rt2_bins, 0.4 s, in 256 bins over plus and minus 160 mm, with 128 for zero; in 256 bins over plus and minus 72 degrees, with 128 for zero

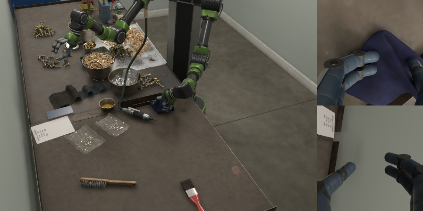R 827 -408 354, 89 -22 -39, 38 -9 92, 45, tips 0 -32 145, 12 31 146, -12 31 146. L 637 146 15, -4 -27 -96, -10 -96 27, 49, tips 0 70 146, 12 4 138, -12 4 138. Camera 2031 684 1286, -71 -29 -64, -40 92 2

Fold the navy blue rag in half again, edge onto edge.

0 128 128 128 128 128 128 163 128 128 128 128 128 128 128 128 128 133 133 128 127 128 128 153 128 128 128 128 128 128 128 128 128
